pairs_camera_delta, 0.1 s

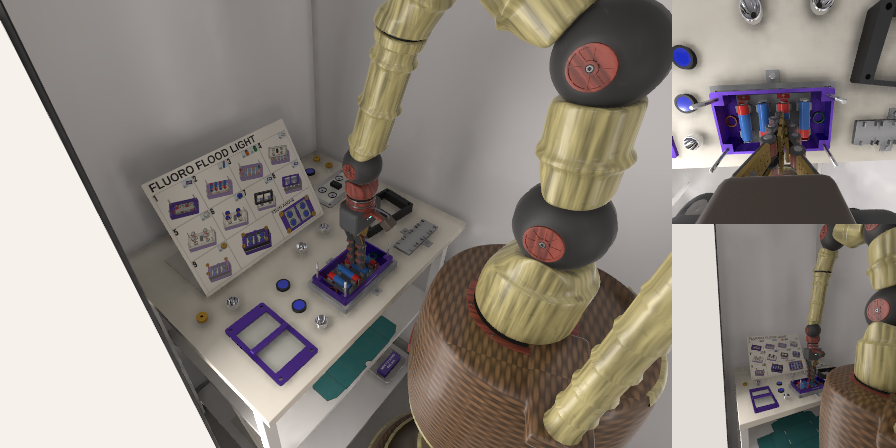R 55 87 1000, 1 75 66, 66 -50 56, 0. Base. Camera 775, 0 -75 -66

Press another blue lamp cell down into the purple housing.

position x=+1 y=+4 z=+5 rotation rx=-0.2 ry=-0.1 rz=+0.2 grip=+1 | base forward=+0 left=+0 turn_left=+0.0
